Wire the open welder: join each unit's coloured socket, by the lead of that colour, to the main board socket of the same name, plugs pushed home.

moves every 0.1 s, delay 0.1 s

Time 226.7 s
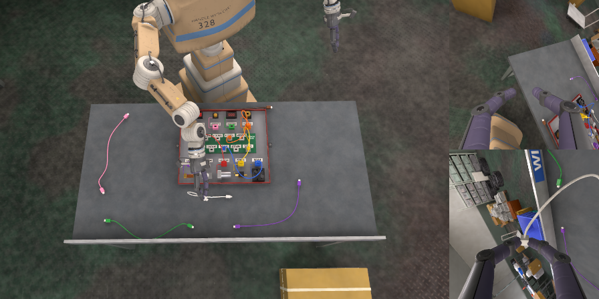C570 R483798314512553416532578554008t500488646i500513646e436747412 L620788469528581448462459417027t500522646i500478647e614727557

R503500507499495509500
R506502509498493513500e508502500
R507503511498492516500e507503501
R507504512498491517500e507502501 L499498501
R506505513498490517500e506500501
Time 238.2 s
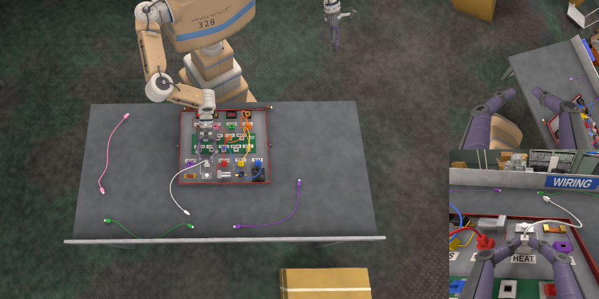C570 R483847364500553415400499499007t500488646i500512646e440774413 L620788469528581448462459417027t500522646i500478647e614727556

R498510500t500525487i500466480
R498508500t500527485i500463477
hold
hold
hold
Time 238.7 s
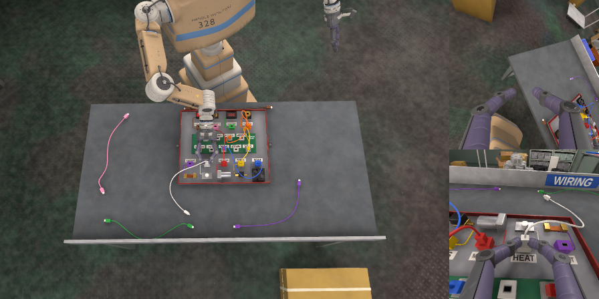C570 R483848364500553415400499499007t500489645i500513646e441774413 L620788469528581448462459417027t500522646i500478647e614727556

hold
hold
hold
R498502501t500526485
R498499501t500518490i500473485
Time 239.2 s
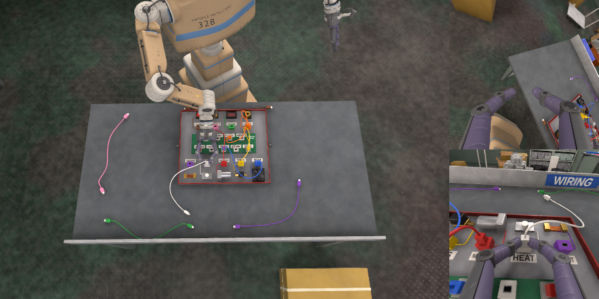C570 R483848364500554416400499499007t500489645i500513646e441774413 L620788469528581448462459417027t500522646i500478647e614727556

R498499501t500502497i500492496
R498498501t500491501i500507501
Rt500489501i500510501
R499496502t500489501i500511501
R499486510501500499500t500495500i500509501
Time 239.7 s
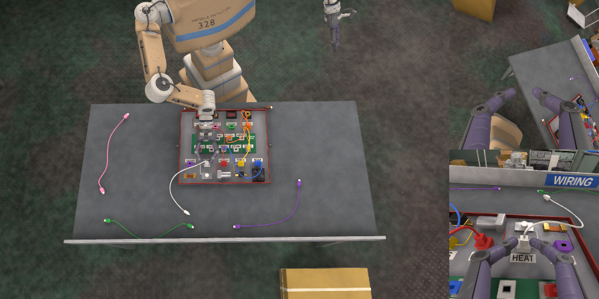C570 R482848364500554416400499499022t500480646i500518646e440774413 L620788469528581448462459417027t500522646i500478647e614727557

R501473518504500499500t500499500i500502500e505484498
R501462523509500500500t500502500i500499500e516453498
R499454525514500500500e511430500
R496450522517501501500e496429504
R496449517519502501500e487434509
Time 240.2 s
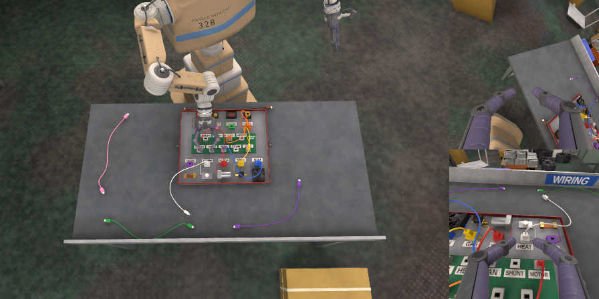C570 R483829375502569427400500498027t500478646i500522646e442749413 L620788469528581448462459417027t500522646i500478647e614727557

R495455509519504497500e478445511
R493462502517507492500e470462509
R490475495512510488500e469484504
R488484491508512486500
R487490490507513486500
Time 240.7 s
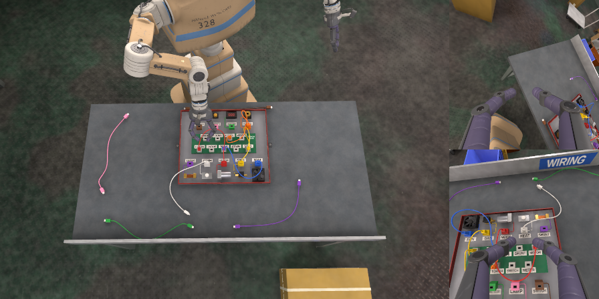C570 R479813375505584446402515513027t500478646i500522646e427733416 L620788469528581448462459417027t500522646i500478647e614727557

R488494491506513487500
R488496491506514488500
R489497492506515488500
R490498493505513490500
R491499495504509493500
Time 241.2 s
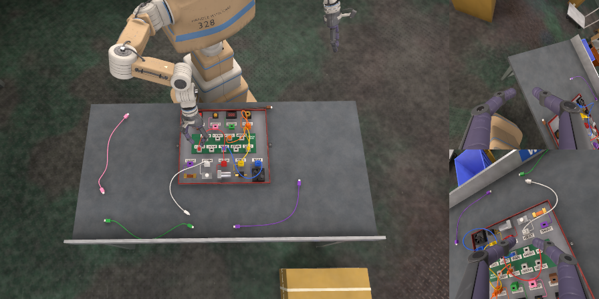C570 R474811370512588454414532540027t500478646i500522646e416736416 L620788469528581448462459417027t500522646i500478647e614727557

R495499497502505496500
hold
hold
R499499502500500500500
hold
R499499501 B504497500
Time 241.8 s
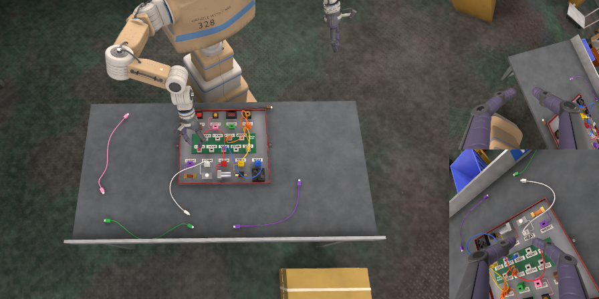C570 R473811370513589455417534544027t500478646i500522646e414736416 L620788469528581448462459417027t500522646i500478647e614727557

B513493500
B523488500
B530484500
B536480500
B538479499
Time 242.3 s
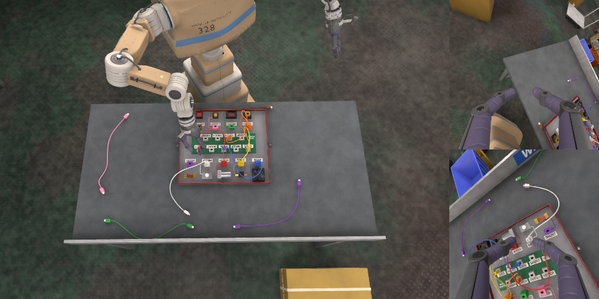C570 R473812357513589455417534544027t500478646i500522646e415737402 L620788456528581448462459417027t500522646i500478647e614727542

B537479499
B533481500
B528485500
B521489500
B510495500
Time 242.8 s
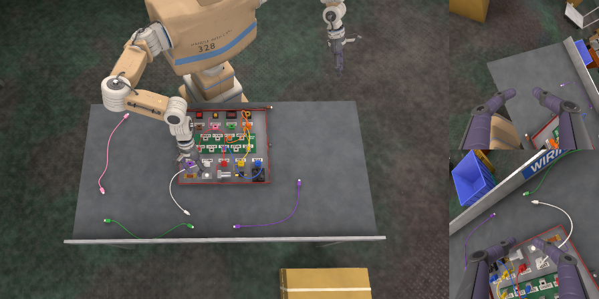C570 R473812337513589455417534544027t500478646i500522646e415736383 L620788436528581448462459417027t500522646i500478647e614727524

hold
hold
hold
hold
hold
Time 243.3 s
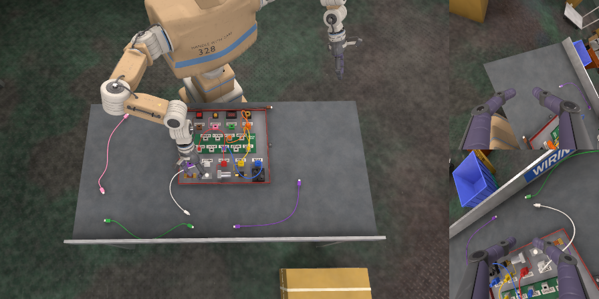C570 R473811336513588455417534544027t500478646i500522646e415736382 L620788435528581448462459417027t500522646i500478647e615727523

hold
hold
hold
hold
R497501498502504497500
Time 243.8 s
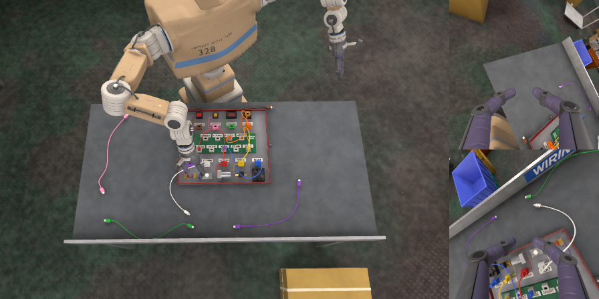C570 R473811336513588455417534544027t500478646i500522646e415736383 L620788435528581448462459417027t500522646i500478647e615727523

R495504495504509494500
R492506493505512491500
R491507492505514489500
R491507492506515489500
R491508492506516489500
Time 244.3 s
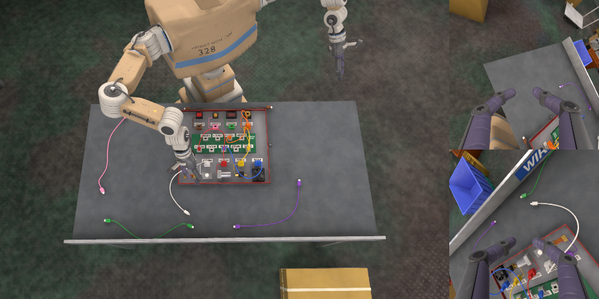C570 R471814333516590459430540559027t500478646i500522646e411740382 L620788435528581448462459417027t500522646i500478647e615727523

R492509492506515489500
R493510492506515489500
R493510491506515489500
R493510491506516489500
R493511491506516489500
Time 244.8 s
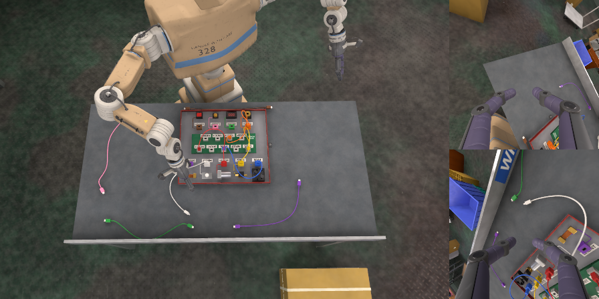C570 R467820327524590464462543582027t500478646i500522646e405747382 L620788435528581448462459417027t500522646i500478647e615727523

R494511491506515489500
R494511491506515489500
R494512491506515489500
R494512491505515489500
R495512490505515489500
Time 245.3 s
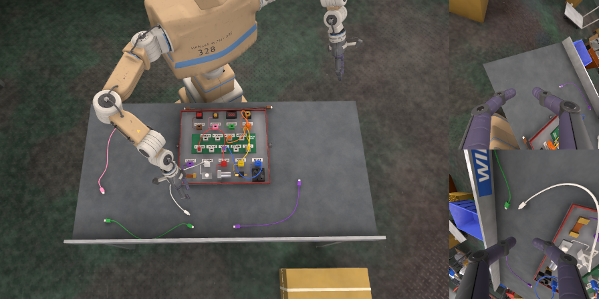C570 R464827322532589467495536593027t500478646i500522646e402754382 L620788435528581448462459417027t500522646i500478647e615727523

R495512490506516489500
R495512491506515489500
R494512491506515489500
R494511491505515489500
R495511490505516489500
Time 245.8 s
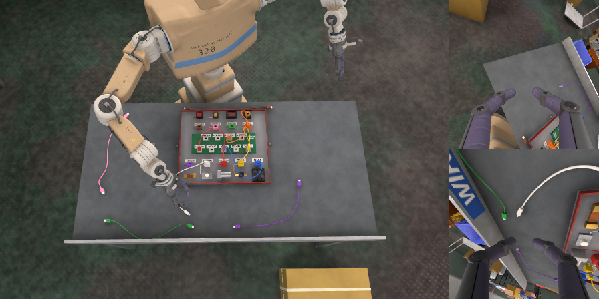C570 R462835316540585467528523593027t500478646i500522646e401760383 L620788435528581448462459417027t500522646i500478647e615727523

R495512490506516489500
R495512491506515489500
R495511491505514489500
R496509492504513490500
R497507495503510493500
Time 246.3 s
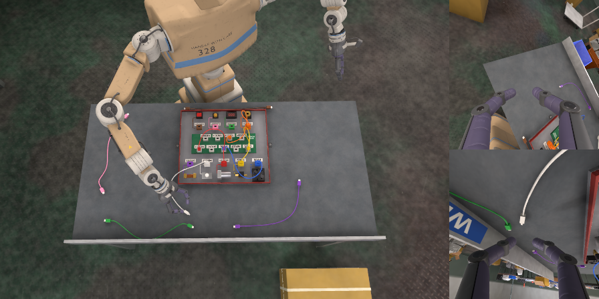C570 R459842310547580464556505583027t500478646i500522646e400767383 L620788435528581448462459417027t500522646i500478647e615727523

R498503498502506496500
R499500500
hold
hold
hold
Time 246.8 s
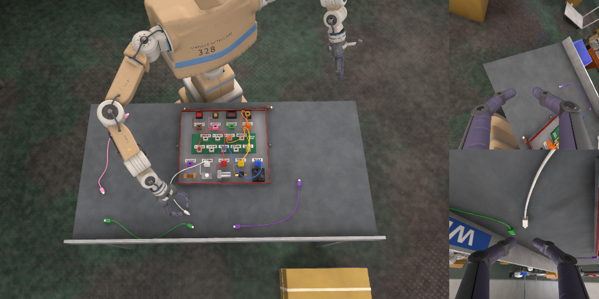C570 R459843309548579462562500579027t500478646i500522646e400769383 L620788435528581448462459417027t500522646i500478647e615727523

hold
R501497502
hold
R501498501
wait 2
R500498502
R500504502499498499500
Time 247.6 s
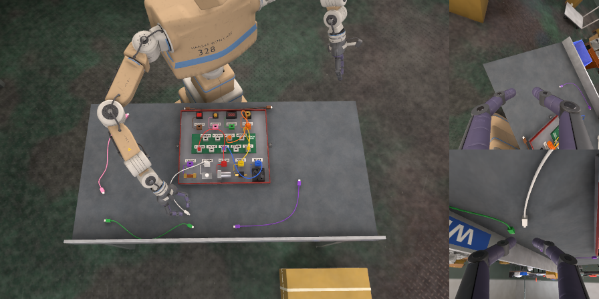C570 R459843309548579462562500579027t500478646i500522646e401769383 L620788435528581448462459417027t500522646i500478647e615727523

R499516501497494496500
R499523501496493495500
R499523501
R500518501t500505500i500495500
R500511502500500500500
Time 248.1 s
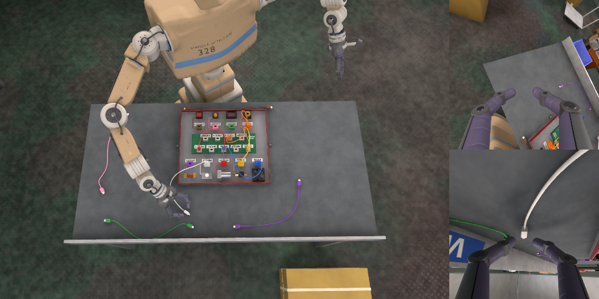C570 R459853309555575463556500583027t500478646i500522646e402776383 L620788435528581448462459417027t500522646i500478647e615727523

R500505502t500505500
Rt500505500i500495500
Rt500505500i500495500
R500499501t500505500
Rt500505500i500495500
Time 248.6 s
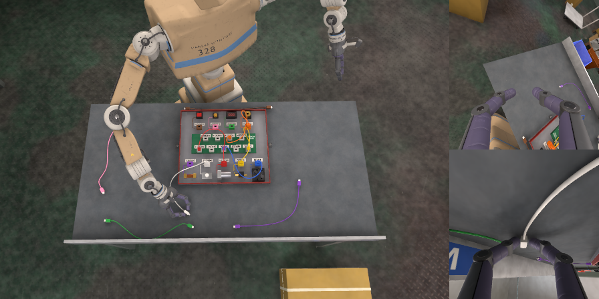C570 R459856309555575463556500583012t500486646i500514647e403777383 L620788435528581448462459417027t500522646i500478647e615727523

Rt500505500i500495500
Rt500505498i500494498
Rt500515492i500479489
Rt500524486i500467479
R502492502499499500500t500526484i500464476
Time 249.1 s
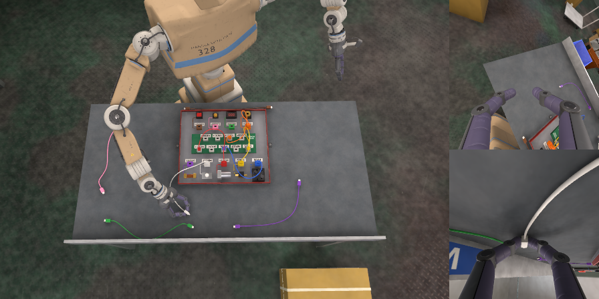C570 R459856309555575463556500583005t500489646i500511646e403777383 L620788435528581448462459417027t500522646i500478647e615727523

R506480503498497501500t500520489i500471483
R514471504494494501500t500514494i500479490e496483498
R524469507491489502500t500510495i500483492
R529472507489487502500
R532476508488486502500t500511495
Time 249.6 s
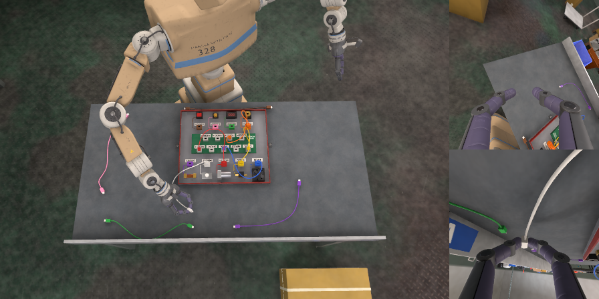C570 R467844311558573462546510588005t500489646i500511646e401770383 L620788435528581448462459417027t500522646i500478647e615727523

R533479508488486502500
R532480508488486502500
R532480508487486503500
R531480509487487503500
R532480510487487502500
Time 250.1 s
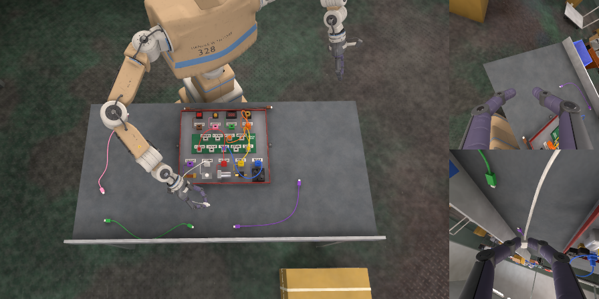C570 R484834314564567462521532592006t500489645i500511646e405767381 L620788435528581448462459417027t500522646i500478647e615727523

R532480509487487502500
R532480509487487502500
R531480509487487502500
R528482509488488502500
R522486508491491502500
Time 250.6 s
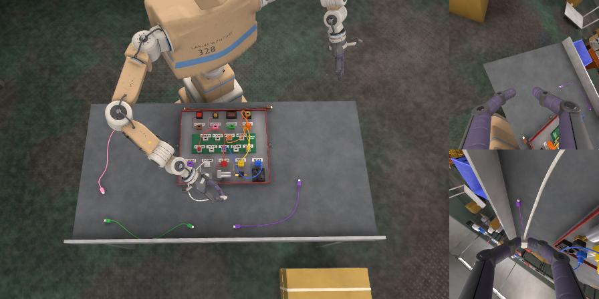C570 R501824319570561463498554584006t500489645i500511646e411764379 L620788435528581448462459417027t500522646i500478647e615727523

R515489506494494501500
R506495503497497500500
R500498501
hold
hold
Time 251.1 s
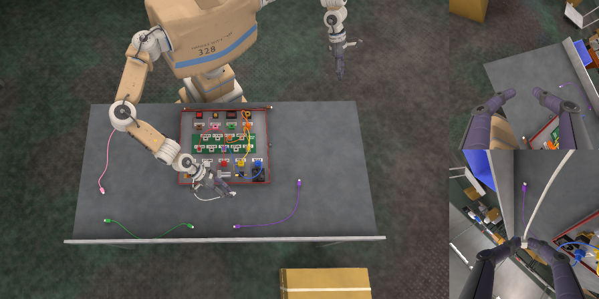C570 R507821320572559464491560579006t500489645i500511646e412763379 L620788435528581448462459417027t500522646i500478647e615727523

hold
hold
R499499501
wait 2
B499499500
B494495500
B484487500
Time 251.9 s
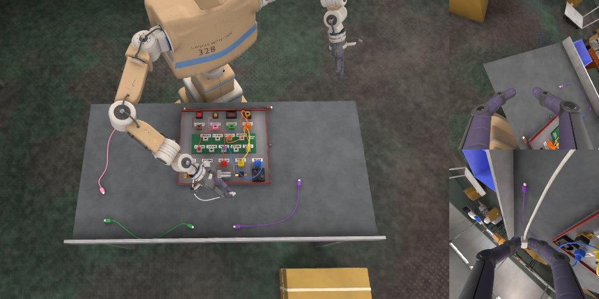C570 R506821321572559464491560579006t500489645i500511646e411763379 L620789435528581448462459417027t500522646i500478647e613727523

B474478501
B465470501
B458465501
R497499500 B456464501
B458465501
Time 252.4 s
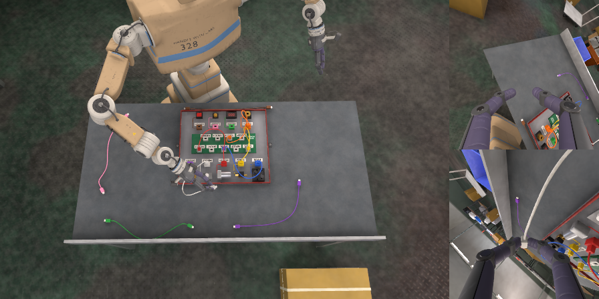C570 R482821329573558464491560579006t500489645i500511646e388763387 L596788444528581448462459417027t500522646i500478647e590727532

B462468500
B469474500
R501499501 B479483500
B490492500
hold
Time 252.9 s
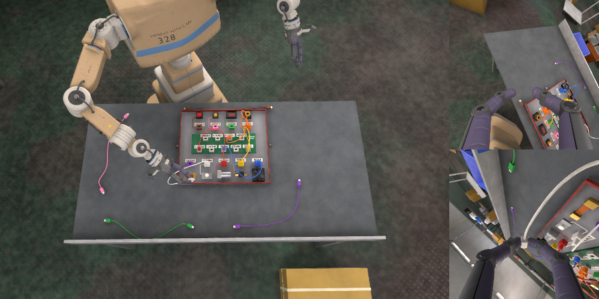C570 R465821335573558464491560579006t500489645i500511646e372763393 L578788450528581448463460417027t500522646i500478647e573727538

hold
hold
hold
hold
hold
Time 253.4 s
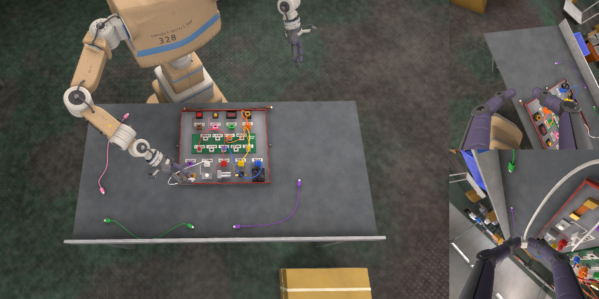C570 R466821335573559464491560579006t500489645i500511646e371763394 L579788450528581448463459417027t500522646i500478647e573727538

hold
R507495504496497501500
R514490507492494502500
R521486510489491502500
R525485511487488502500
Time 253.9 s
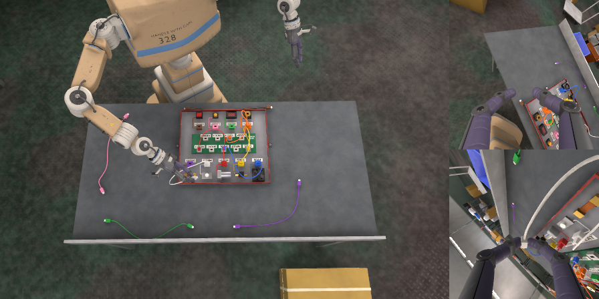C570 R471818337574557464483567572006t500489645i500511646e374762393 L579788450528581448463459417027t500522646i500478647e573727538

R527485512486487503500
R526486512485488503500
R526486512485488503500
R524487512486488503500
R521489511486488503500
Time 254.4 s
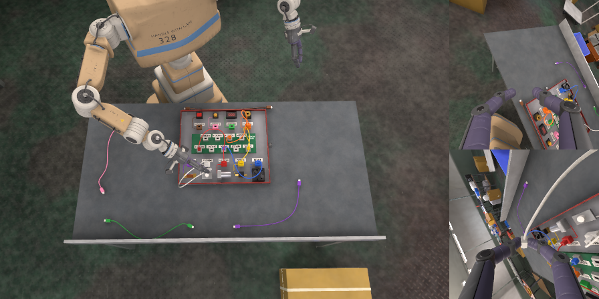C570 R486811343579552468465582546006t500489645i500511646e382759392 L579788450528581448463459417027t500522646i500478647e573727538

R519491510485488503500
R518492510485488503500
R516494510486489503500
R515496510485489503500
R514497510485489503500
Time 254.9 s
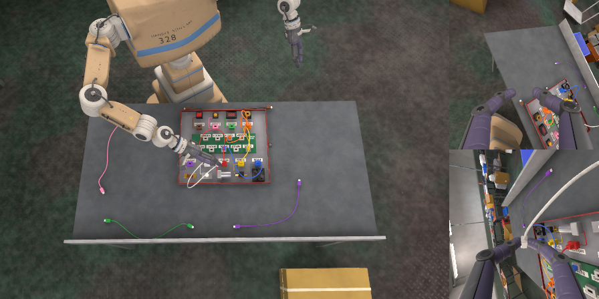C570 R496808348583549472453587514006t500489645i500511646e388758392 L580788450528581448463459417027t500522646i500478647e573727538

R513498510485488503500
R512499510485488503500
R511499510485489503500
R511500510485489503500
R510502510485489503500e513497502
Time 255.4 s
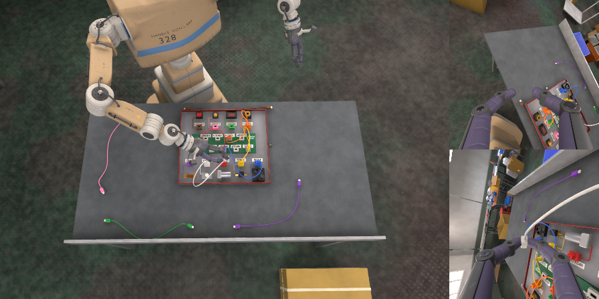C570 R503808354585546476449583479006t500489645i500511646e394757392 L580788450528581448463459417027t500522646i500478647e573727538

R509503510485488503500
R509504511485488503500
R509505511486489503500
R508506511485489504500
R508506512485489503500
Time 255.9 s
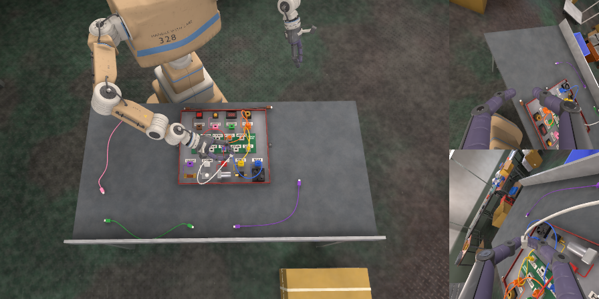C570 R509812359587546482452570446006t500489645i500511646e400756393 L580788450528581448463459417027t500522646i500478647e573727538

R506508512485489503500
R506510512485489503500
R506511512485488503500e508511502
R505512512486488503500
R503514512486489503500
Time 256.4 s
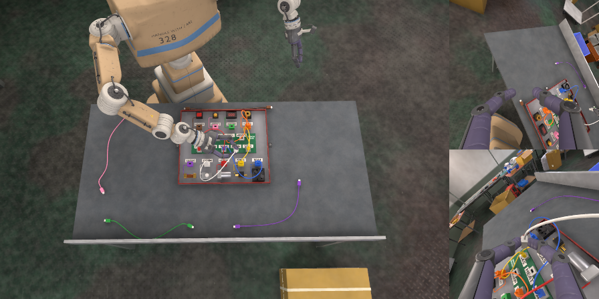C570 R513818365588547489464549421006t500489645i500511646e404759393 L580788450528581448463459417027t500522646i500478647e573727538

R502514513485489503500
R501516514485489503500
R500517513486489503500
R500518512486488503500
R499519512485488503500
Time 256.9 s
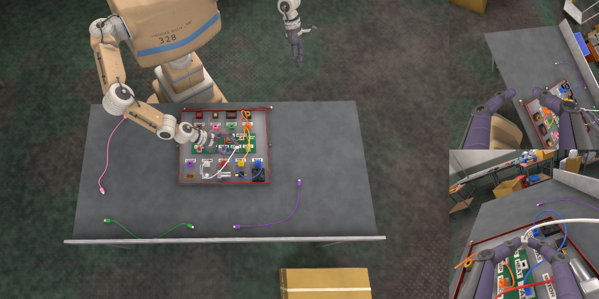C570 R514827372587549494481522405006t500489645i500511646e408762395 L580788450528581448463459417027t500522646i500478647e573727538

R498520513485489503500
R498519513486489503500
R498515510488491503500
R498512508491493502500
R498506504496496501500
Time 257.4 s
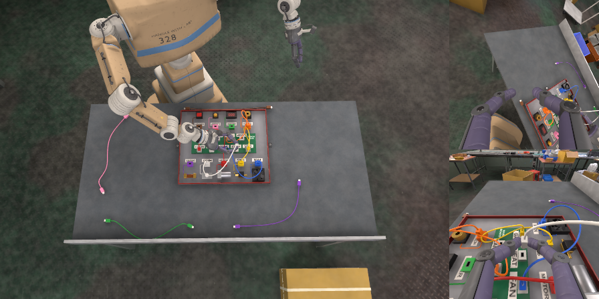C570 R514837378585553497498499400006t500489645i500511646e412765396 L580788450528581448463459417027t500522646i500478647e573727538

hold
R498499501500500500500
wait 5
R498498500
hold
hold
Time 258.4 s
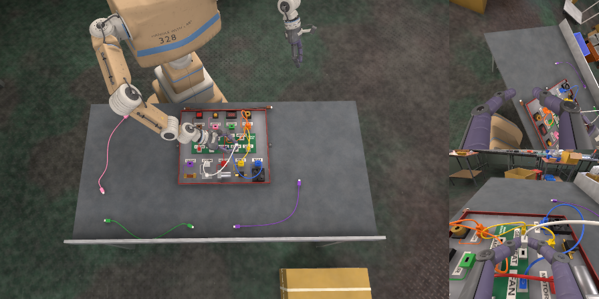C570 R514838378585553498499498400006t500489645i500511646e412765396 L580788450528581448463459417027t500522646i500478647e573727538

hold
R495508501499500499500
R493516502
R496515501
R500510500500500499500
R502505500
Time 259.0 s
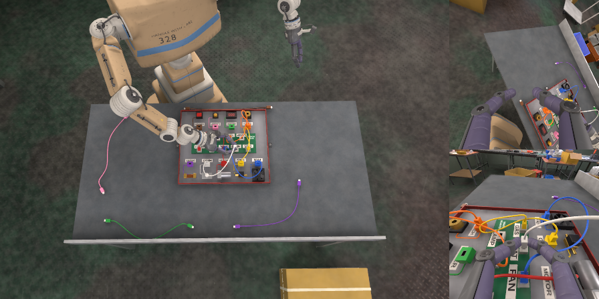C570 R512844378585552498499497400006t500489645i500511646e413770397 L580788450528581448463459417027t500522646i500478647e573727538

R501504501
R501503501
R501503501
R500504500
R499505501t500515493i500479489
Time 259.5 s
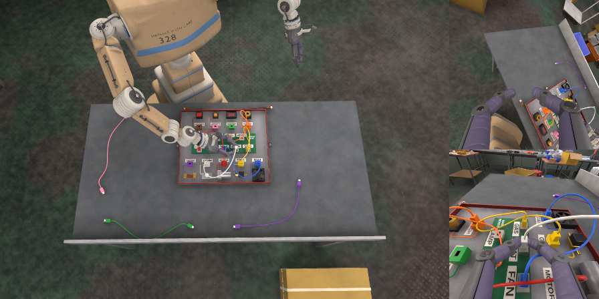C570 R514846378586552498499497400005t500489645i500511646e414773398 L580788450528581448463459417027t500522646i500478647e573727538

R499507501t500518491i500475487
R499509501t500520489i500472484
R498510501t500522488i500469481
R498510501t500524486i500466478
Rt500525486i500464477
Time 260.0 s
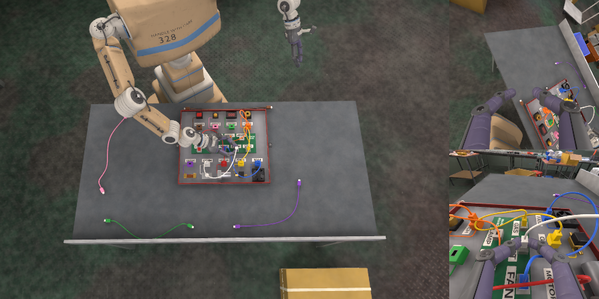C570 R514848378586551498499497400004t500490645i500511646e414775398 L579788450528581448463459417027t500522646i500478647e573727538

R498507501
hold
hold
R499503501t500522488i500468481
R499500501t500509495i500483492
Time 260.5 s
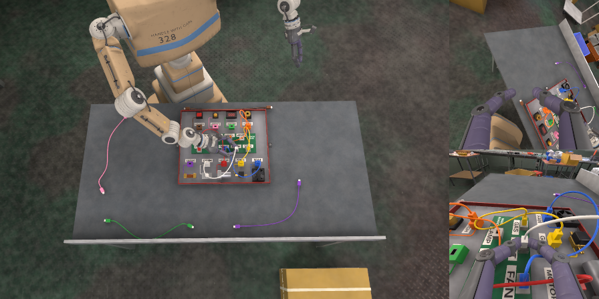C570 R514848378586551498500497400004t500490645i500511645e414775398 L579788450528581448463459417027t500522646i500478647e573727538

R499498501t500494500i500503500
R499498501t500488501i500511501
R499498501t500488501i500513501
R498496501t500489501i500512501
R492486502499500501500t500493501i500509501
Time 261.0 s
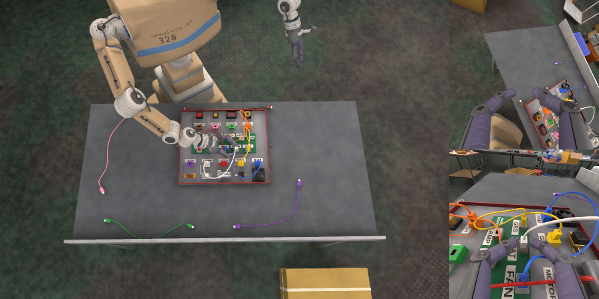C570 R514848378585552498499497400025t500479646i500520646e414774398 L580788450528581448463459417027t500522646i500478647e573727538

R485474502499500503500
R477462501500500509500i500502500 L498498501
R473455501501500515500t500503500i500497500
R476449501501500518500i500496500e491436504
R481450501501500519500t500504500i500496500e499443511
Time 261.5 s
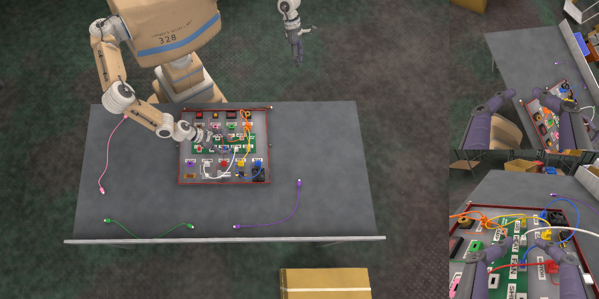C570 R504831378576564498500497400033t500475646i500525647e407748395 L579788450528581448463459417027t500522646i500478647e573727538

R488458501501499517500
R492466501501500513500
R495480500500500508500
R497491500500500503500
hold
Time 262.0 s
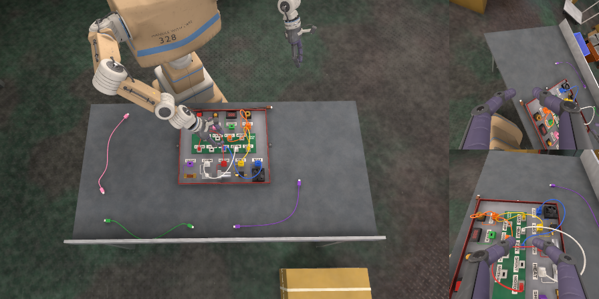C570 R499815378560580498501497400027t500478646i500522647e409733400 L580788450528581448463459417027t500522646i500478647e573727538

hold
hold
R499499501 B502501502
B506503506
B511505511
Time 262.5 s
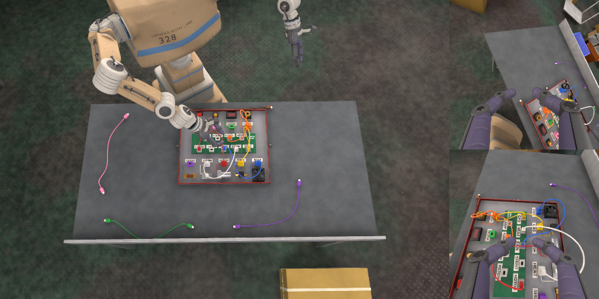C570 R500815378560580499501498400027t500478646i500522647e411733399 L580788451528581448463459417027t500522646i500478647e574727538

B516507516
B520509521
B524511524
B528513528
B532515532
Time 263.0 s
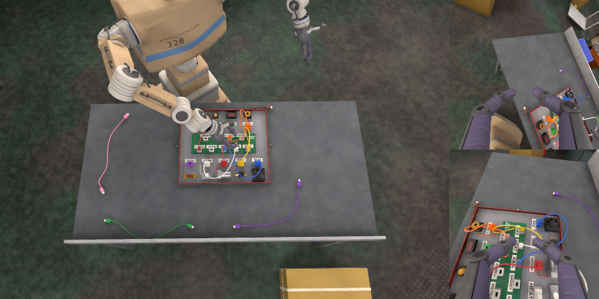C570 R518815376560580503508498400027t500478646i500522647e430733390 L593788454532581450469459414027t500522646i500478647e581727542

B535516535
B537517537
B540519541
B541520542
B544522545
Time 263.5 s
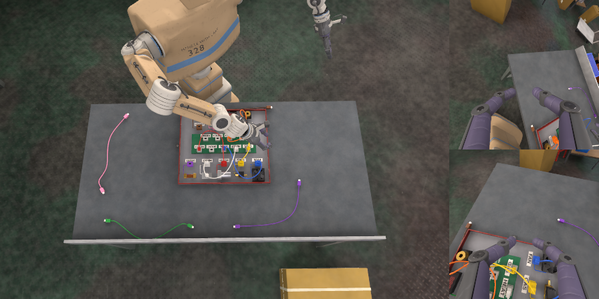C570 R554815376559580511522498402027t500478646i500522647e465733377 L617788463539581455481459411027t500522646i500478647e594727549

B544522545
B546522546
B545522546
B546522546
B545522546
